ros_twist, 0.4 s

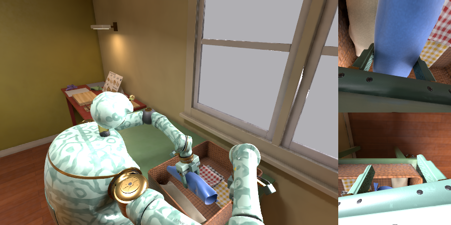R 386 -432 238, -6 -16 -99, -96 -26 10, 89. L 410 -165 137, 9 -24 -97, 100 1 9, 72. Base. Camera -71 -629 819, 54 72 -43, 80 -60 0

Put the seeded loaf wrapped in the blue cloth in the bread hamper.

right_twist: {linear: {x: 0.000, y: 0.000, z: 0.000}, angular: {x: 0.00, y: 0.00, z: 0.00}}
right_gripper: {position: 0.089}
left_twist: {linear: {x: -0.010, y: -0.001, z: -0.102}, angular: {x: 0.00, y: 0.00, z: 0.00}}
left_gripper: {position: 0.070}
cmd_vel: {linear: {x: 0.000, y: 0.000}, angular: {z: 0.000}}
